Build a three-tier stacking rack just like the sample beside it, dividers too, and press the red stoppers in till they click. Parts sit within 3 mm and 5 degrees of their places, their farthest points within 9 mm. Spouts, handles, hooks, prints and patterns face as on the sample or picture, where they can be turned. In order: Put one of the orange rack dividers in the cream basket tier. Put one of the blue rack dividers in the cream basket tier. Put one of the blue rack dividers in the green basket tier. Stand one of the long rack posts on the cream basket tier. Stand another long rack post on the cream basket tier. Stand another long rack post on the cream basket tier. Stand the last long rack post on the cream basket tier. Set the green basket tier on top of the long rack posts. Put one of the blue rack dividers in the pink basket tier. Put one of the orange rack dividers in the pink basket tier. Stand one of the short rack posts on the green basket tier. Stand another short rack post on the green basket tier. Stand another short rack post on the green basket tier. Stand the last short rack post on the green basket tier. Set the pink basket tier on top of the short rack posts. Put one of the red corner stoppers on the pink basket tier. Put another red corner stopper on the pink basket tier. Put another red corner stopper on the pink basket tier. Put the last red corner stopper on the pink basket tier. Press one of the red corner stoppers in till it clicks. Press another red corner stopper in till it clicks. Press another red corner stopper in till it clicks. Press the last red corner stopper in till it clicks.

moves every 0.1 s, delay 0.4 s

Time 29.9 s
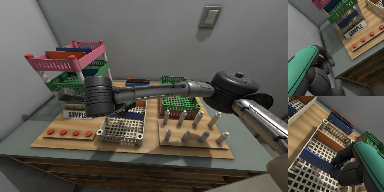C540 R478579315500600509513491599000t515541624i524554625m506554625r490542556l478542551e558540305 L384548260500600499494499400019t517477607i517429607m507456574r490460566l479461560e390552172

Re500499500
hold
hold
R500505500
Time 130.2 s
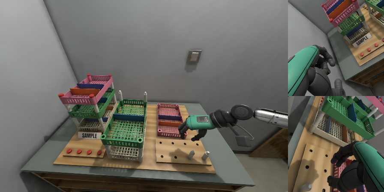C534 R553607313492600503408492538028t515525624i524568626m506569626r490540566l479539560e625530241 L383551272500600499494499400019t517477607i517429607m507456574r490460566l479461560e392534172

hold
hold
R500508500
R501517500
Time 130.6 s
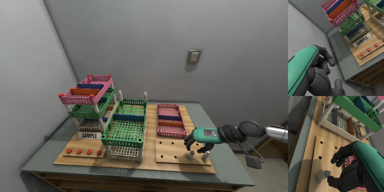C534 R557614309493600503409492540028t515525624i524568626m506569626r490540566l479539560e625528239 L383551272500600499494499400019t517477607i517429607m507456574r490460566l479461560e392534172

R501526500
R500528501
R500527500
R500522500
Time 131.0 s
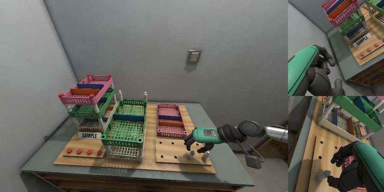C534 R557616309493600503408492539028t515525624i524568626m506569626r490540566l479539560e625529240 L383552272500600499494499400019t517477607i517429607m507456574r490460566l479461560e393534172

R500513499
hold
hold
Rt500503500i500496500m500497500
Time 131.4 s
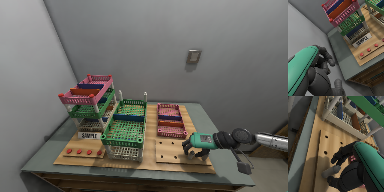C534 R557626309492600503408492539028t515525624i524568626m506569626r490540566l479539560e625535244 L382551272500600499494499400019t517477607i517429607m507456574r490460566l479461560e392534172

Rt500509500i500491500m500491500
Rt500503500i499498500m500498500
Rt501512497i499494498m500494498r500500499l500500498
Rt500503500i500495500m500496500r500500501l501500500
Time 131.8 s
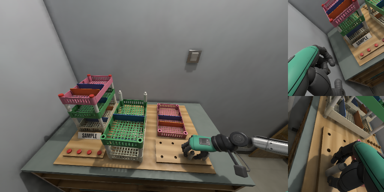C534 R557629309493600503408492539027t515526624i524567626m506568626r490540566l479539560e625536244 L383551272500600499494499400019t517477607i517429607m507456574r490460566l479461560e392534172

Rt500502500i500496500r500500501
Rt501504499i499499499m500498499r499500500
Rt502517494i498496497m499495496r500500497l500500498
Rt503526489i498490496m499490494
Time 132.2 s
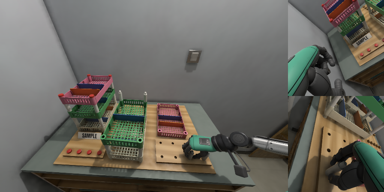C534 R557629309493600503408492539013t515533624i524561625m506562625r490540565l479539559e625536244 L383551272500600499494499400019t517477607i517429607m507456574r490460566l479461560e392534172

Ri498489496r500500497l501500497
R500498500t502524490i498487495m500488495r500500497l501501497
R499489500r500500497
R495478501r500500497l500500498
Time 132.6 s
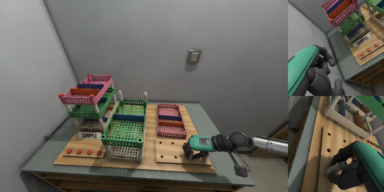C534 R557629309493600503408492539011t516535623i523561625m506560624r490540564l479539558e625536244 L383551272500600499494499400019t517477607i517429607m507456574r490460566l479461560e392534172

R484468501r500500497l500500498
R472462501
R464459500m499489495r500501497l500501498
R461458501
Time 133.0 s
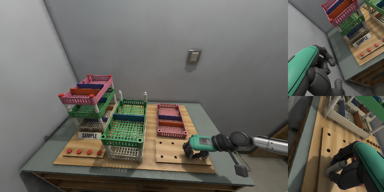C534 R557625309493600503408492539010t516535623i523561625m506560624r490540561l479540555e625534243 L382551272500600499494499400019t517477607i517429607m507456574r490460566l479461560e392534172

R461458501
R462458501i499487496r499501499l500501499
R460460501
R458463501
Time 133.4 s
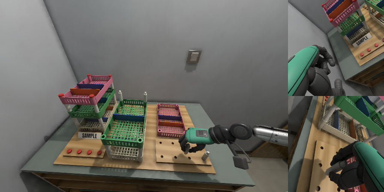C534 R544608309493600503408492540010t516535623i523561625m506560624r490541557l479540552e625534244 L383552272500600499494499400019t517477607i517429607m507456574r490460566l479461560e393534172

R454467501t501523490r500502499l500501499
R452470501500500501500e473543552
R450473502e465537556
R449476501e457528557
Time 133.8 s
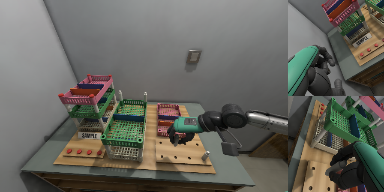C534 R530594310493600503409492540009t515536623i524560625m505560624r490541557l478541551e623545254 L383551272500600499494499400019t517477607i517429607m507456574r490460566l479461560e392534172

R447478500e451520555
R446480500t502515495i497491497m501493497e447512551
R445484501e445506545
R445490501t502518493i497490496m500492496e445502538
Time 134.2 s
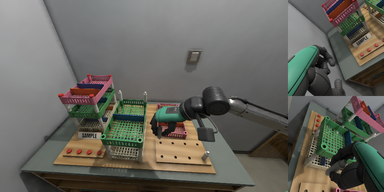C534 R510582311492600503409492540009t514536623i525560625m505560624r490543556l478542551e610560276 L382551272500600499494499400019t517477607i517429607m507456574r490460566l479461560e392534172

R444497501t503521492i498488496m500490496
R444502500500500501500t503524490i498487495m500489495
R444507500
R448510501m499489495
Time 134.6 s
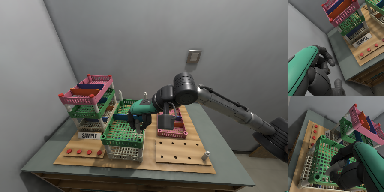C534 R488575311493600503409492540010t514535623i524560625m506560624r490543556l478542551e588563295 L383552272500600499494499400019t517477607i517429607m507456574r490460566l479461560e392534172

R460513501
R475512500
R489508500
hold
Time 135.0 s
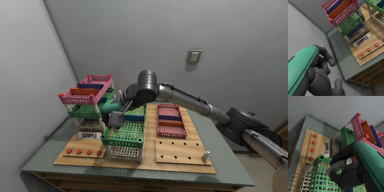C534 R463577311493600503409493540009t514536623i525560625m506560625r490543556l478542551e567564303 L383551272500600499494499400019t517477607i517429607m507456574r490460566l479461560e393534172

R501501500
hold
hold
R501502500500500503500t505523490i497487495
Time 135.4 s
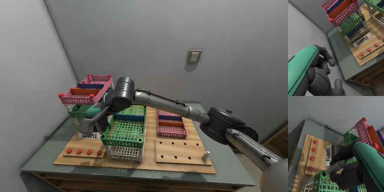C534 R456580312493600503409492540009t514536623i524560625m506560624r490543556l478542551e561565304 L383551272500600499494499400019t517477607i517429607m507456574r490460566l479461560e393534172

R503504499500500506500
R503508499500500506500
R502511499
R501514499
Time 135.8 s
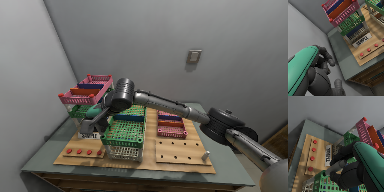C534 R456581311491600503409491540009t514536623i524560625m506560624r490543556l478542551e562566303 L383551272500600499494499400019t517477607i517429607m507456574r490460566l479461560e393534172

R500514500
R500517500
R500518500i497485494
R501515501
